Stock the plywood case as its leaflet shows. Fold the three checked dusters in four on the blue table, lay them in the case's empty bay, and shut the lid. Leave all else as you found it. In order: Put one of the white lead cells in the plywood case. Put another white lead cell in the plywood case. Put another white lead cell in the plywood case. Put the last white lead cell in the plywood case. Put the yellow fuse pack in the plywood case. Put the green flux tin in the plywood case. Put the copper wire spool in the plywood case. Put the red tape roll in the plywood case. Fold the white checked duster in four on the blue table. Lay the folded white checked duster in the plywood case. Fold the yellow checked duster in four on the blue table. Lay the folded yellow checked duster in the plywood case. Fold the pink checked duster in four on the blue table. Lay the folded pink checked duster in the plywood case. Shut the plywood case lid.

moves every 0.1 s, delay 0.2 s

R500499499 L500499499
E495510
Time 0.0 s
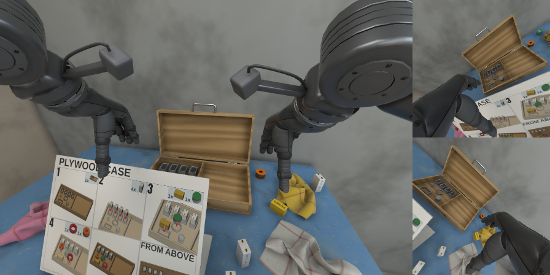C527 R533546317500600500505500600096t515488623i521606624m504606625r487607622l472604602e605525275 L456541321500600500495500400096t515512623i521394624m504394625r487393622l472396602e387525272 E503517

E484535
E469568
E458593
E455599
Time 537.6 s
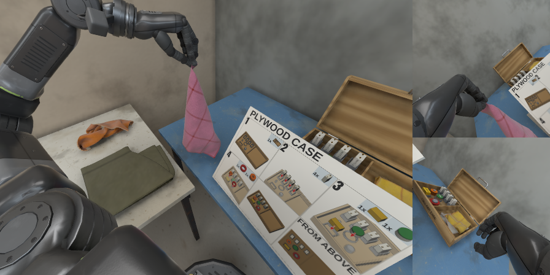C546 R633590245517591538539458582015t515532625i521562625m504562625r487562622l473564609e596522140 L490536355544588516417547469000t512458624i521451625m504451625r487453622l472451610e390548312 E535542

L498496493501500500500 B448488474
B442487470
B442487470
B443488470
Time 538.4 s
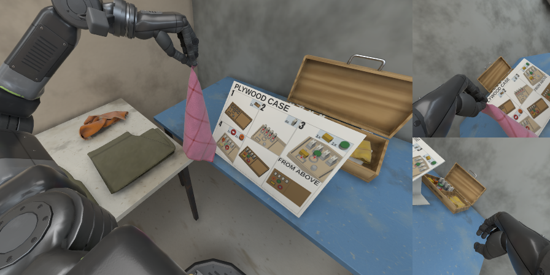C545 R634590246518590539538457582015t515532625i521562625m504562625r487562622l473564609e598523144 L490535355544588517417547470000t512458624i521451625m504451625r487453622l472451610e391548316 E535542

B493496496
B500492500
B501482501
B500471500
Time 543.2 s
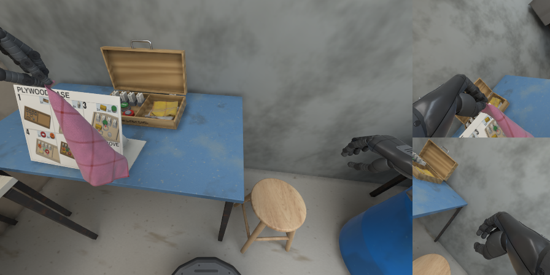C546 R601589319492591542485458589015t515532625i521562625m504562625r487562622l473564609e630522211 L420535327527588539450547428000t512458624i521451625m504451625r487453622l472451610e363547235 E500542

hold
hold
hold
hold
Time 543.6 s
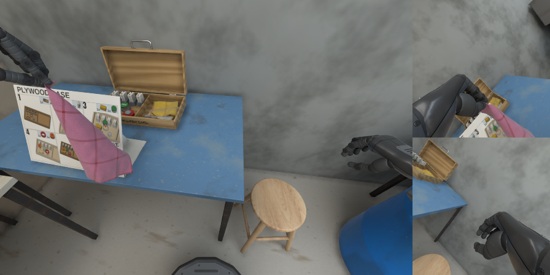C546 R601589319492591542485458589015t515532625i521562625m504562625r487562622l473564609e630522211 L420535327527588539450547428000t512458624i521451625m504451625r487453622l472451610e363547235 E500542

hold
hold
hold
hold
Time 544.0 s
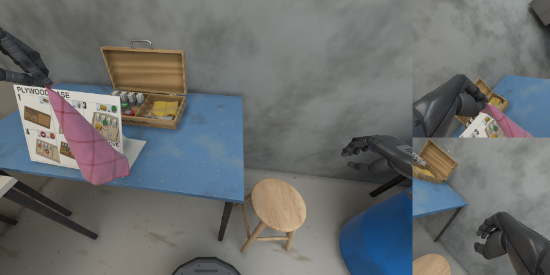C546 R601589319492591542485458589015t515532625i521562625m504562625r487562622l473564609e630522211 L420535327527588539450547428000t512458624i521451625m504451625r487453622l472451610e363547235 E500542

hold
hold
hold
hold
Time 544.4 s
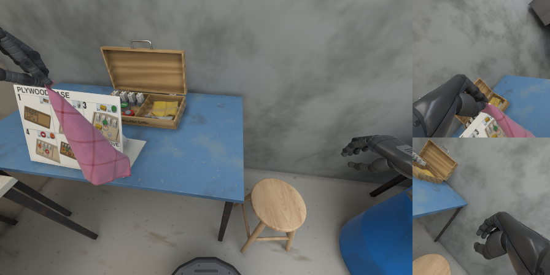C546 R601589319492591542485458589015t515532625i521562625m504562625r487562622l473564609e630522211 L420535327527588539450547428000t512458624i521451625m504451625r487453622l472451610e363547235 E500542

hold
hold
hold
hold
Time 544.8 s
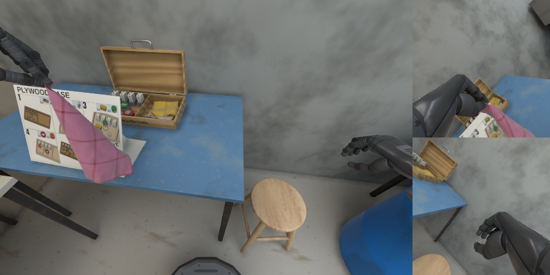C546 R601589319492591542485458589015t515532625i521562625m504562625r487562622l473564609e630522211 L420535327527588539450547428000t512458624i521451625m504451625r487453622l472451610e363547235 E500542

hold
hold
hold
hold
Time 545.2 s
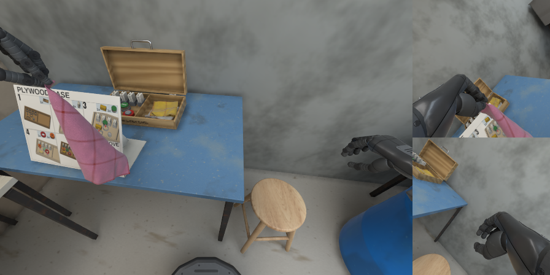C546 R601589319492591542485458589015t515532625i521562625m504562625r487562622l473564609e630522211 L420535327527588539450547428000t512458624i521451625m504451625r487453622l472451610e363547235 E500542

hold
hold
hold
hold
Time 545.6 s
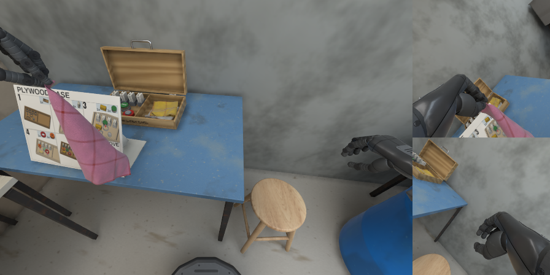C546 R601589319492591542485458589015t515532625i521562625m504562625r487562622l473564609e630522211 L420535327527588539450547428000t512458624i521451625m504451625r487453622l472451610e363547235 E500542

hold
hold
hold
L516494502500497500500
L532487504501494500500
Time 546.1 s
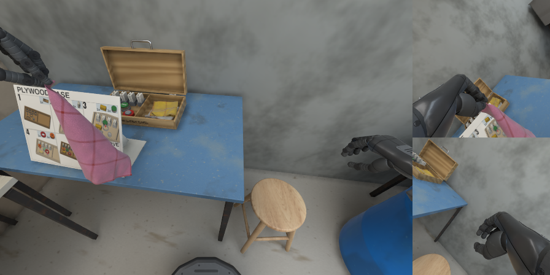C546 R601589319492591542485458589015t515532625i521562625m504562625r487562622l473564609e630522211 L420535327527588539450547428000t512458624i521451625m504451625r487453622l472451610e363547235 E500542

L543483505501492499500
L543483505501491499500
L543484505501491499500
L542484505502492500500
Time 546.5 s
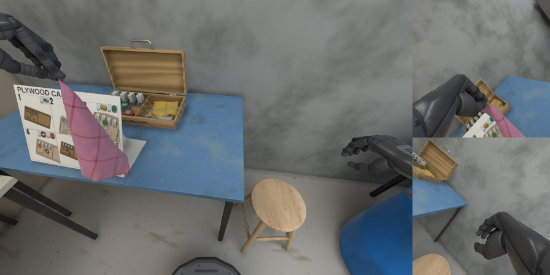C546 R601589319492591542485458589015t515532625i521562625m504562625r487562622l473564609e630522211 L430532328525588541455548425000t512458624i521451625m504451625r487453622l472451610e364546244 E500542

L542485507502492499500e519481546
L542485509501492499500e523478547
L541486512501491499500e528476547
L541488515501489500500e534474548
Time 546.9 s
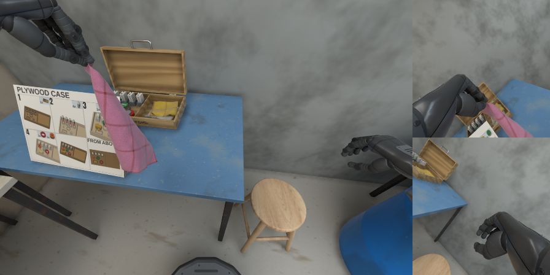C546 R601590319492591542485458589015t515532625i521562625m504562625r487562622l473564609e630522211 L447526330520587545464550421000t512458624i521451625m504451625r487453622l472451610e369541262 E500542

L540490518501488500500e537473544
L539491520501489500500e540472538
L538490521501489500500e543475536
L538491520501489500500e544477532
